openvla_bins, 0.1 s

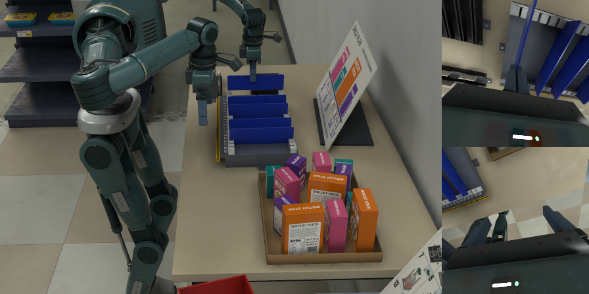R -39 -95 1502, 3 86 51, -8 51 -86, 110. L 109 -237 1997, 2 86 52, 0 52 -86, 2. Base. Camera 1797, -3 -86 -51

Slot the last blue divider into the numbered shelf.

128 128 128 128 128 128 255 127 130 128 128 128 128 0 128 128 128
